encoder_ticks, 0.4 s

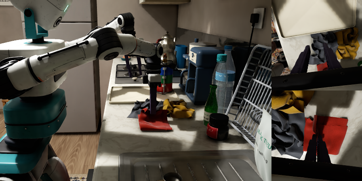R joints 111 -6 -117 59 -59 82 56, 517 26 49, 0 -8 -100, 1 -100 8, 4. L joints 108 49 -81 107 99 -103 -30, 451 224 171, 18 1 -98, 98 0 18, 39. Torso joints 334. Base. Camera 389 -973 446, 5 96 -29, 100 -5 0
3312,1976,713,2718,1379,2977,2689,4,3277,2611,1127,3271,3178,876,1702,39,334,0,0,2048

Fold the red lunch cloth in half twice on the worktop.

3282,1926,701,2669,1371,2980,2694,0,3276,2612,1127,3271,3179,876,1702,39,334,0,0,2048
